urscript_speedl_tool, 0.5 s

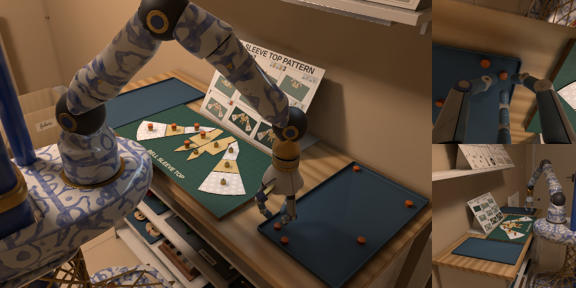R 154 643 667, 0 100 -1, -35 1 94, 29, tips 0 -22 147, 19 11 147, -20 12 147. Base. Camera 693, 0 55 83, 100 0 0

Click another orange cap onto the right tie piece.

speedl(in_tool([-0.001, -0.001, 0.030, 0.00, 0.00, -0.27]), a=5)
rq_move(203)
set_thumb([0.000, 0.000, 0.000])
set_index([0.000, 0.000, 0.000])
set_middle([0.000, 0.000, 0.000])
set_base([0.000, 0.000, 0.000])
